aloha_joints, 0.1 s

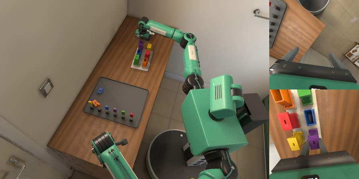R joints 90 104 -87 73 -90 93 -101, 307 -845 936, 0 2 -100, 94 -34 0, 31. L joints 109 29 -92 87 107 -98 59, 617 117 1092, 0 0 -100, 0 100 0, 110. Torso joints 569. Base. Camera 558 349 2052, -11 -54 -84, -99 11 6
[1.906, 0.500, -1.611, 1.521, 1.859, -1.704, 1.035, 1.00, 1.572, 1.811, -1.523, 1.281, -1.565, 1.621, -1.755, 0.28, 0.569, 0.000, 0.000, 0.000]

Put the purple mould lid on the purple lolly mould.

[1.906, 0.500, -1.611, 1.522, 1.859, -1.704, 1.036, 1.00, 1.567, 1.818, -1.530, 1.298, -1.569, 1.603, -1.737, 0.19, 0.569, 0.000, 0.000, 0.000]
